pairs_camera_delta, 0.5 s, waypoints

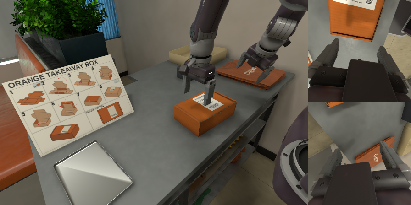R 408 -129 707, 6 47 88, -54 -73 42, 94. L 157 -27 613, 5 82 57, 57 45 -69, 94. Base. Camera 498, -7 -83 -56

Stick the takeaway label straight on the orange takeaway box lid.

R: position x=+0 y=+0 z=-1 rotation rx=+0.0 ry=+0.1 rz=-0.1 | L: position x=-91 y=+21 z=-50 rotation rx=-0.3 ry=-0.2 rz=+0.3 | base forward=+0 left=+0 turn_left=+0.0
